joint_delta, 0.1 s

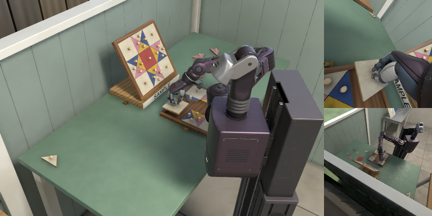R joints 82 134 -100 128 98 -39 -21, 216 -435 72, 0 0 -100, 99 13 0, 4, tips 13 30 105, 21 45 106, 6 49 105, -8 35 50, -18 34 45. Torso joints 591. Base. Camera 254 776 1011, 2 -78 -63, -100 -3 1

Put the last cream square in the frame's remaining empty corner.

R518515472474534491425496t501505499i499498499m500497499r500499500l500500500
